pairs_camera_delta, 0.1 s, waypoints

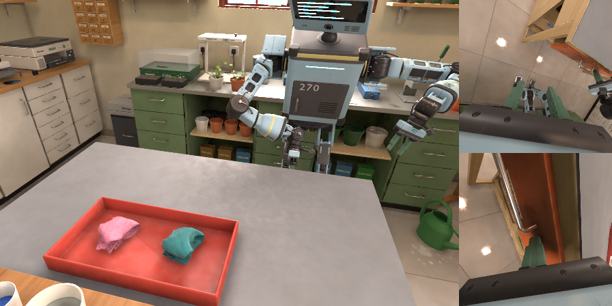R 280 119 1289, -17 96 -23, -15 -25 -96, 0. L 725 -15 1233, -38 82 42, -92 -36 -15, 46. Base. Camera 1476, 2 -86 -50

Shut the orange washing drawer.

R: position x=+2 y=+0 z=-7 rotation rx=-1.0 ry=+0.1 rz=-0.2 | L: position x=+0 y=+0 z=-1 rotation rx=+0.5 ry=-0.4 rz=-0.4 | base forward=+0 left=-1 turn_left=+0.0
